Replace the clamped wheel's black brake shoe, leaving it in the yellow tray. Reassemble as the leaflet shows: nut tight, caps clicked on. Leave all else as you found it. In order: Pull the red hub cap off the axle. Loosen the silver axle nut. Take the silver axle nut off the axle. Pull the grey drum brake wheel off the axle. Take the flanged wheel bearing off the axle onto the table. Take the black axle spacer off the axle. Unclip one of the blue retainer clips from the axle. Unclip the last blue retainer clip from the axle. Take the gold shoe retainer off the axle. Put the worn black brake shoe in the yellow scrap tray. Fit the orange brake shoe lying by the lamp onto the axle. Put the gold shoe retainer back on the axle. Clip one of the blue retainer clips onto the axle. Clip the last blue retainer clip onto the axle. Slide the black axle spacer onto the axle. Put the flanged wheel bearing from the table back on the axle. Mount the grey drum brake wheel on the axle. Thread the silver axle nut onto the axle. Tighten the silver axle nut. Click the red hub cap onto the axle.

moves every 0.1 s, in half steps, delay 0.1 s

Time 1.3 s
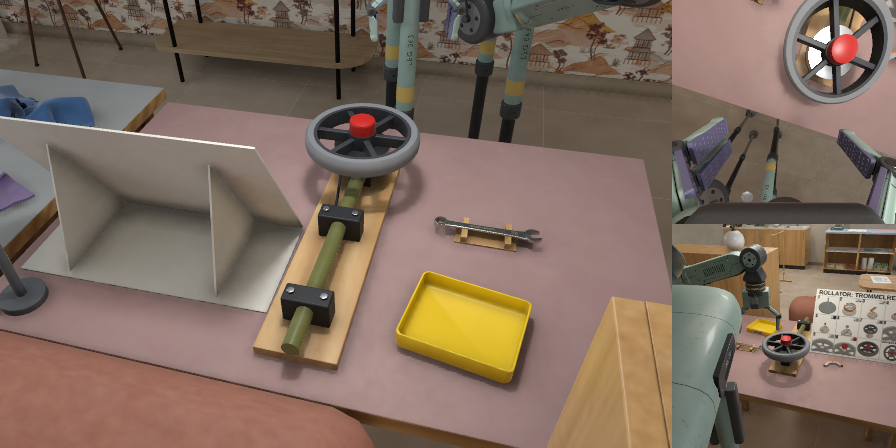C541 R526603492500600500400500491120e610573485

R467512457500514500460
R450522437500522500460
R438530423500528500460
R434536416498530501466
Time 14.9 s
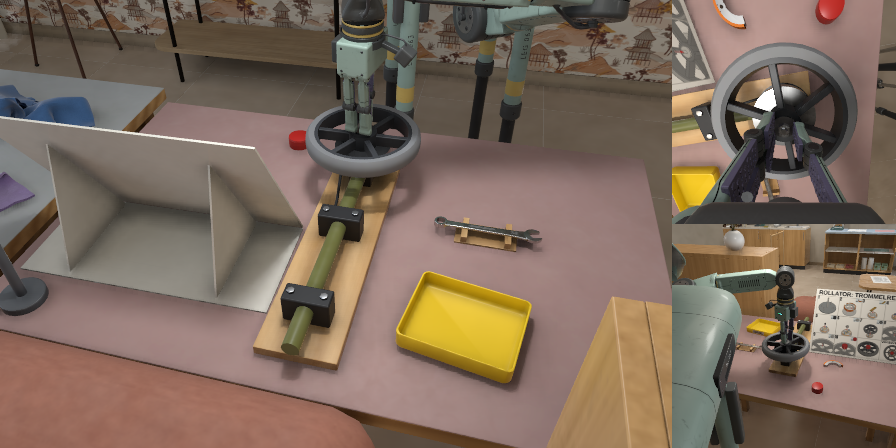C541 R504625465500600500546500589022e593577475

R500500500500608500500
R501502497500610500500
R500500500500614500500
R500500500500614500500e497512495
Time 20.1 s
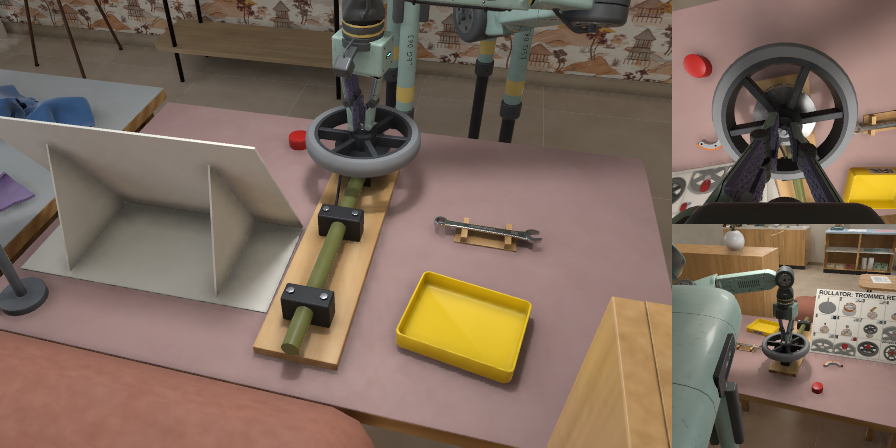C541 R504625465500600501595500467012e593579474

R501500497499386498500e498496501
R501500497499388498500e500500500
R501500497499386498500e499494503
R501500497499390498500e500500500
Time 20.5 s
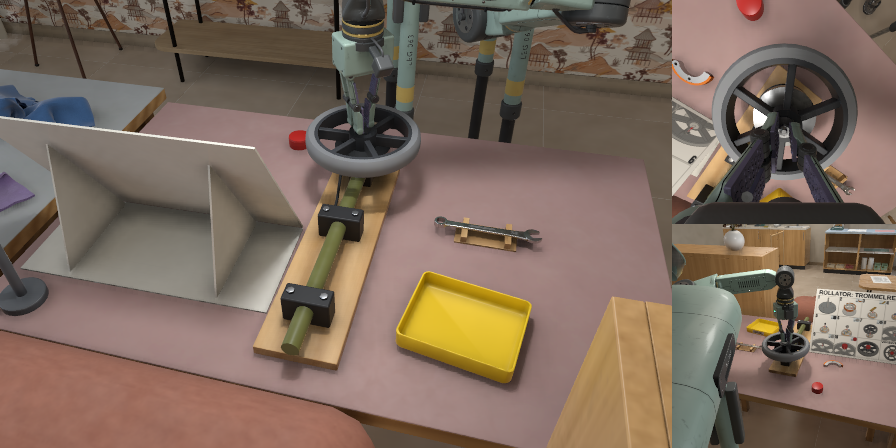C541 R504625465500600500588500548012e593579474

R501500497499406498500
R501500497499424498500e500484507
R501500497500456500500
hold
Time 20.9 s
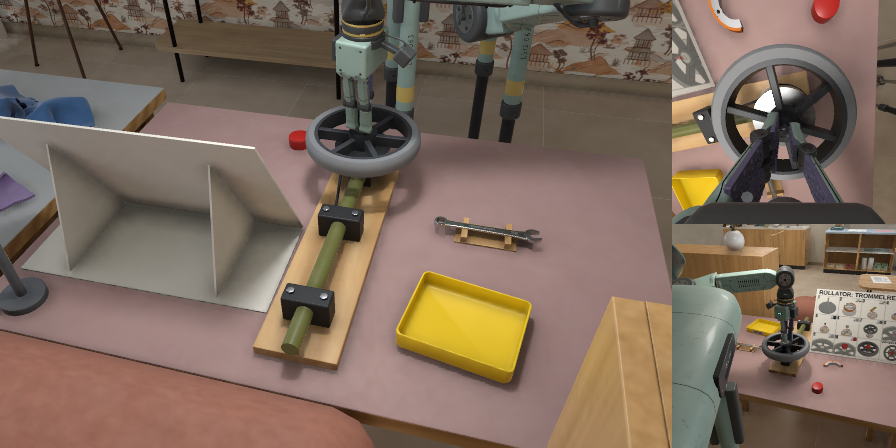C541 R504625465500600500540500591012e593577475

hold
R502500499499500498510
hold
R501500497500502500500
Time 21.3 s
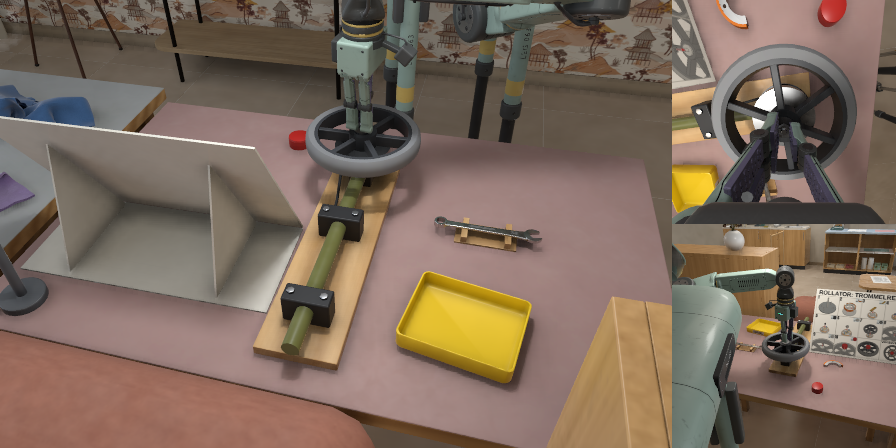C541 R504625465500600500539500592014e593576475

hold
R500500500500508500500
R501500502500546500500
R500500500500588500500
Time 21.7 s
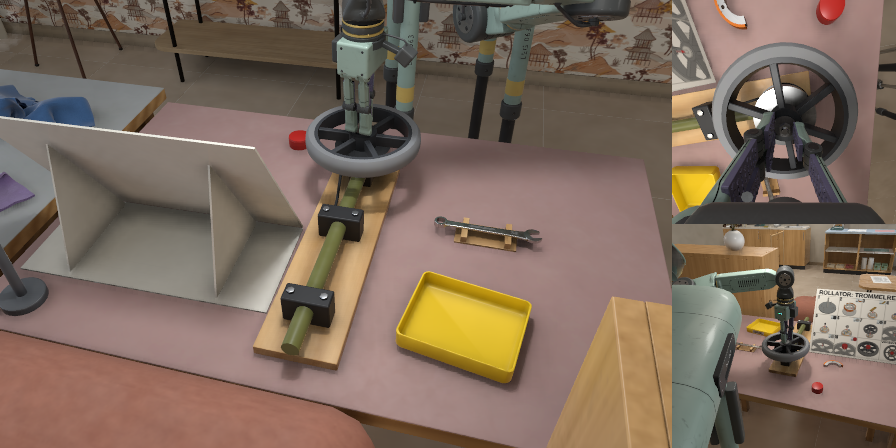C541 R504625464500600500545500589022e593577475

R500500500500610500500
R500500500500612500500e491544479
R500500500500614500500
R500502500500612500500e493522490
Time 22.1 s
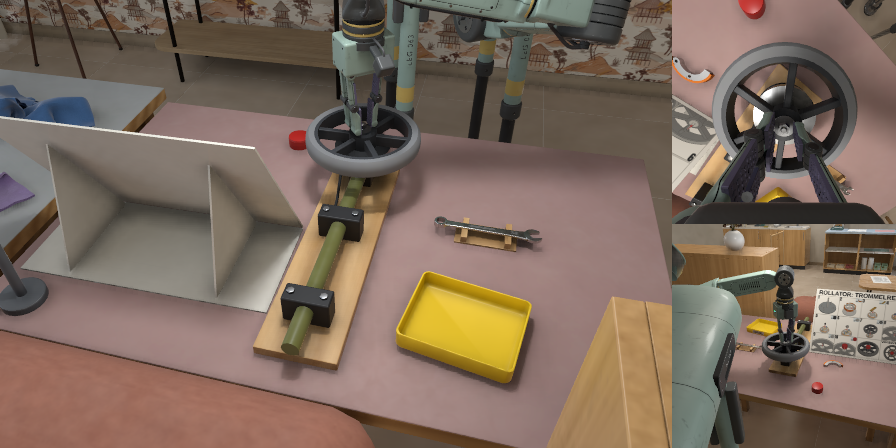C541 R504625464500600500595500530022e592585472

R500500500500612500500e498508497
R500500500498614501500e501496502
R499500498498614501500e501498502
R499500498500612500500e499494503
